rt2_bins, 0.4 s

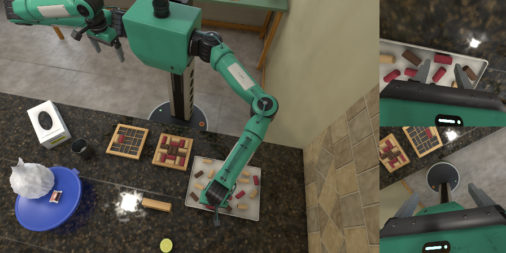R 355 -98 435, 0 0 -100, -10 -99 0, 110. L 689 487 53, 3 0 -100, 19 -98 0, 53. Base. Camera 886 453 1049, -47 -17 -87, -36 93 0

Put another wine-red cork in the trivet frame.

0 128 128 128 128 128 128 0 130 128 116 128 128 126 132 128 128 128
